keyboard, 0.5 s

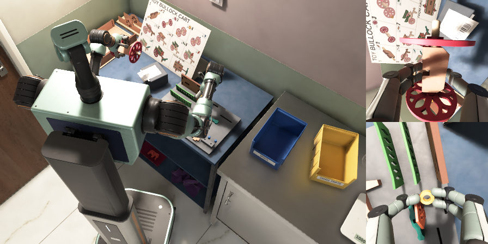R 110 1300 1029, -18 98 9, 77 8 63, 19, tips 0 -20 129, 12 15 131, -12 17 131. L -292 1121 1221, 32 75 58, -35 66 -66, 42, tips 0 44 146, 12 -15 146, -12 -15 146. Base. Camera 1367, 0 83 56, 100 0 0

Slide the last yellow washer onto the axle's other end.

R> a15 r64 s14 i11 q7 j16 x15 thumb 0 2 -1 index 0 0 -1 middle 0 -1 -1 L> x15
